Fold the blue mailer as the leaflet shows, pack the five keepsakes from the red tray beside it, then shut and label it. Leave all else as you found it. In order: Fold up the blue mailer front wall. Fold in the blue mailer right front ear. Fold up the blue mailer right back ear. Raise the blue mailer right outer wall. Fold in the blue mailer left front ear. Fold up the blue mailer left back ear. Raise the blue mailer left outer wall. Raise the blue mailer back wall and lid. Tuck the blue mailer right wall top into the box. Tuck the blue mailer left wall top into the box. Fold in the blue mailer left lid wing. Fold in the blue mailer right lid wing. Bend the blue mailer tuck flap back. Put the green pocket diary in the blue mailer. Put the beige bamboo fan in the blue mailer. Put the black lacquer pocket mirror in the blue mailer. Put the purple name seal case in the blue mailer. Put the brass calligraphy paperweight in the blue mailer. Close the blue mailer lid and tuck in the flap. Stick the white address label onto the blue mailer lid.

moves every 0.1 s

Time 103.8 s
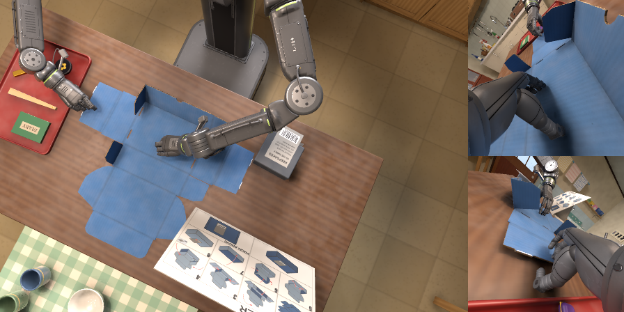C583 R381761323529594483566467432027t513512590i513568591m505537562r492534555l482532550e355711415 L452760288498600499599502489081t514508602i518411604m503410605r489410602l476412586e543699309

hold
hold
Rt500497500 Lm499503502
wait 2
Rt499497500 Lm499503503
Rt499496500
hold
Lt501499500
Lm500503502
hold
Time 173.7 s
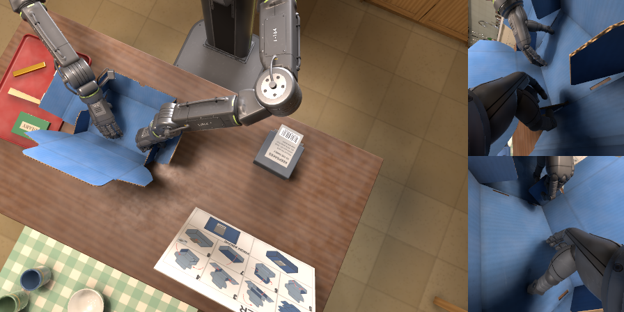C583 R402760308501600497534497406080t511490603i518589604m505589605r490590602l477588586e358692392 L436751286504593463599491487016t513483591i515446592m505463558r492466550l482466546e524679305

Rt505503501m493496502 Lt502509499r500500507
Lt501500500m500500503r500500504l500500501
Rm493496502 Lt501494500l500500501
Rt506503501 Lt500492500r500500501l500500501
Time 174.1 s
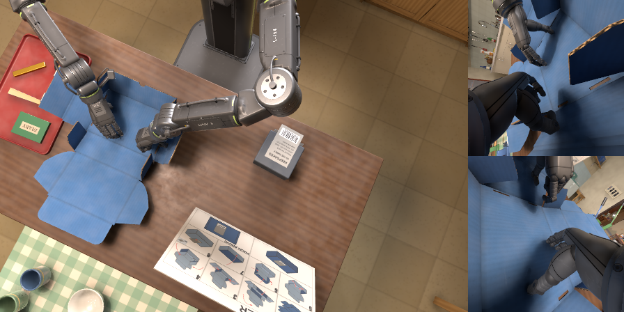C583 R402760308501600497534497406080t511491603i518589604m504589605r490590602l477588586e358692392 L436752286504593463599491487020t515484591i514441591m505463562r492466555l482467547e524680305

Rm493496502 Ll500500501
Ll500500501
Rt507503500 Ll500500501
Rm492496502 L499493499l500500501
Rt507503501 L499477499l500500501
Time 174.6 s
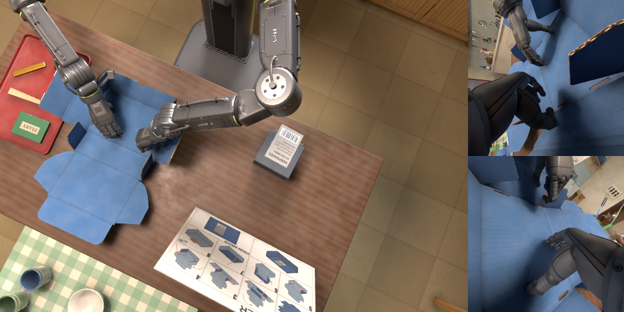C583 R402760308501600497534497406080t513491602i518589604m504590605r490590602l477588586e358692392 L436751286504593463599491487015t514480591i514441591m505463562r492466556l482467549e524679305

Rt506502501 L498463499502498501500t499506500i499494500
L496457498505492503500t498511501i498489501l501500501
L494461497508487504500t499515506i499484507e502483502
L493468495511483505500t499512507i499489507e500486502
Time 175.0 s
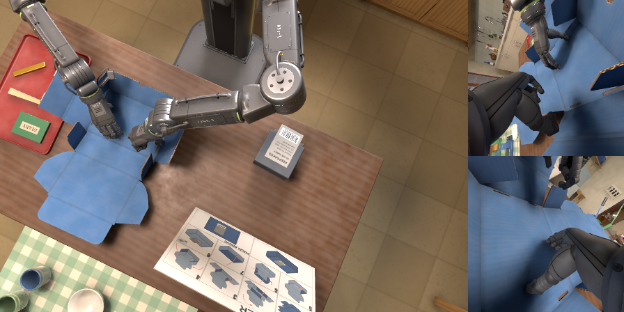C583 R402760308501600497534497406080t513491603i518589604m502590605r490590602l477588586e358692392 L435738286504595468600494494030t513490593i513431594m505463562r492466556l482467550e526674305

L492474495512481506500i500493505
Rm495496502 L492478495512480506500t500504503i500498502
L491479495512480506500
L491479495512480506500
